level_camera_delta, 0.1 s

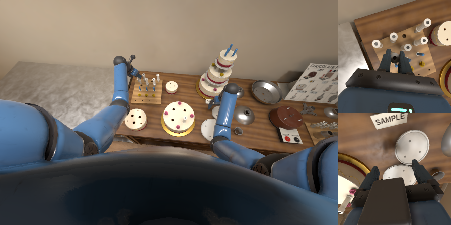R 350 744 388, 0 100 0, 99 0 -11, 94. L -244 695 654, 25 90 36, 83 0 -56, 23. Base. Camera 854, 0 90 43, 100 0 0

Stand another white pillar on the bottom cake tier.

R500500500 L522465471499504500495 B500500500
